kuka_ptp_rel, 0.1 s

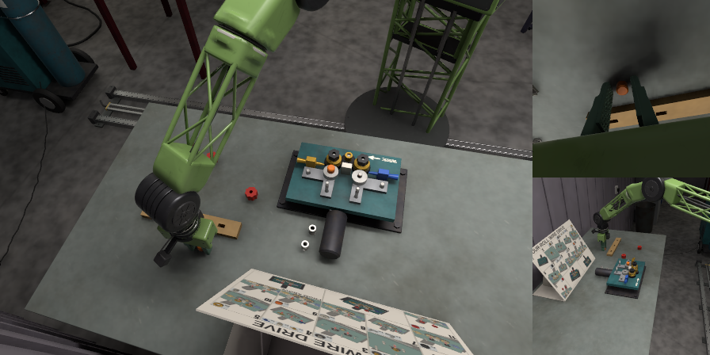R joints -2 74 54 0 52 -25, 1127 36 852, 0 0 -100, 45 -89 0, 30. Torso joints 816. Base. Camera 1200 421 1648, -34 -42 -84, -67 73 -10

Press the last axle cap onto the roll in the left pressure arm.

PTP_REL {A1 -0.04, A2 0.04, A3 0.03, A4 -0.01, A5 -0.06, A6 0.05}
